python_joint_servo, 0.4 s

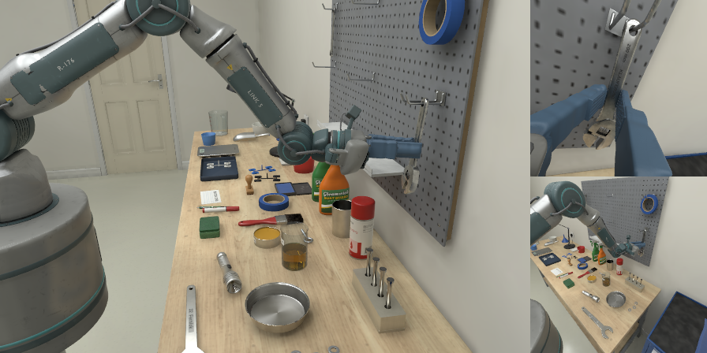R joints 45 54 90 20 -53 166, 584 -643 386, 50 -87 -5, -87 -50 4, 20. Torso joints 448. Camera -217 -880 644, 73 58 -37, 61 -79 -3
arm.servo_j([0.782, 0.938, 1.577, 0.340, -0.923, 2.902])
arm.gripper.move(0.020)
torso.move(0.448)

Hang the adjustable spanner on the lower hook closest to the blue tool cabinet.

arm.servo_j([0.781, 0.937, 1.578, 0.341, -0.921, 2.901])
arm.gripper.move(0.037)
